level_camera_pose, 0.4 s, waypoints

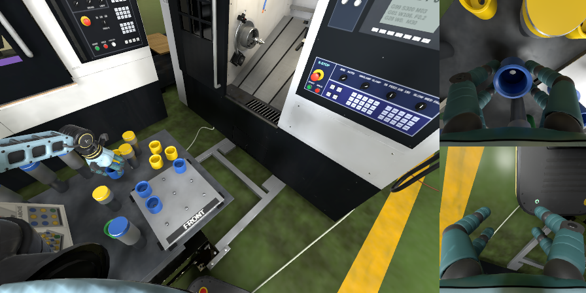R 236 999 -115, 0 100 0, -96 0 30, 63, tips 19 -40 131, 19 40 131, -19 40 131, -19 -40 131. L -428 600 403, 0 99 16, 100 0 3, 34, tips 19 25 130, 19 -25 131, -19 -27 131, -19 27 131. Base. Head 17 49. Camera 1508, 0 75 66, 100 0 0
R559750221500600500404500530063t500500500i500500500m500500500r500500500 L393650351500599516600500503034t500500500i500500500m500500500r500500500 B500500500 E500500

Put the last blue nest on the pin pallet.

Rt500501500 L415642336502599514599500483018t500488497i500521493m500522493r500478493
